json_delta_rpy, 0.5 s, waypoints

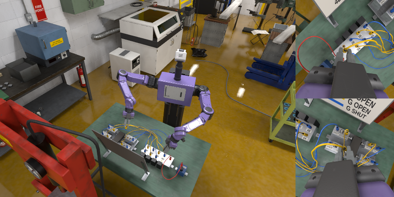R 559 -323 1040, 54 -1 -84, 31 -93 21, 15. L 685 42 1021, 22 -39 -90, -92 -39 -7, 15. Base. Camera 1549 125 2244, -74 -20 -64, -28 96 2

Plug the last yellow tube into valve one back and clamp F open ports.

{"right": {"position": {"x": 5.8, "y": 10.7, "z": -69.8}, "rotation": {"roll": 14.0, "pitch": -4.2, "yaw": -13.0}, "grip": 0.00}, "left": {"position": {"x": 10.3, "y": -6.2, "z": -68.9}, "rotation": {"roll": -12.4, "pitch": -1.9, "yaw": 4.3}, "grip": 0.00}, "base": {"forward": -0.1, "left": 0.0, "turn_left": 0.0}}
